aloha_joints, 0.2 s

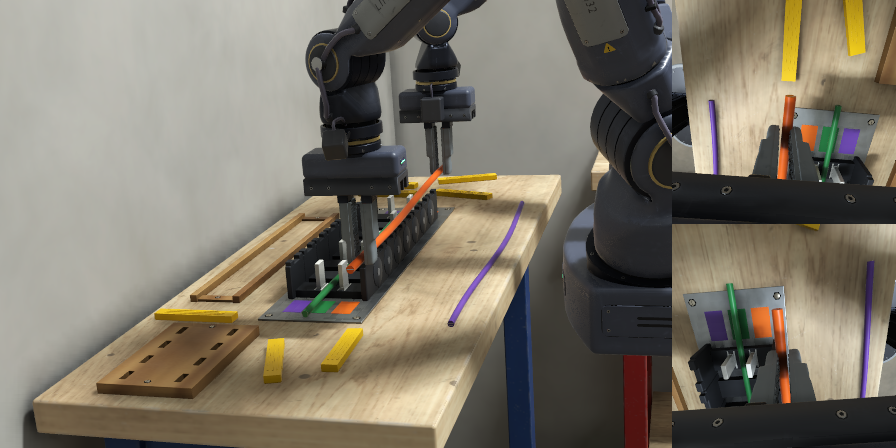R joints -1 18 3 116 -27 50 -67, 389 -215 86, 0 1 -100, -100 0 0, 9. L joints 26 18 28 116 -35 54 -67, 385 254 86, 0 0 -100, 100 -1 0, 9. Torso joints 504. Base. Camera 42 1360 421, 31 -92 -25, -95 -30 -8
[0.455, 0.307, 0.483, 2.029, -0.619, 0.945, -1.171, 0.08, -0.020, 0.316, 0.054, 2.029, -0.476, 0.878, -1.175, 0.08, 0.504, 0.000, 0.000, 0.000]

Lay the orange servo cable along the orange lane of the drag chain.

[0.368, 0.448, 0.466, 1.936, -0.693, 0.948, -1.067, 0.00, 0.039, 0.393, 0.026, 1.950, -0.490, 0.851, -1.241, 0.00, 0.504, 0.000, 0.000, 0.000]
